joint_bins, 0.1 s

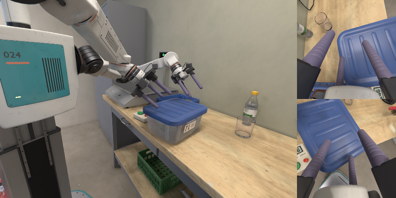R joints 121 -18 76 103 39 75 25, 429 346 200, 64 42 -64, 74 -11 66, 80. L joints 135 117 61 116 71 76 -40, 518 543 201, 69 -25 -68, -34 -94 0, 82. Torso joints 779. Camera 689 -212 379, -49 82 -29, 86 52 3

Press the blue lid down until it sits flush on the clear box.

128 128 128 128 128 128 128 176 128 128 128 128 128 128 128 180 128
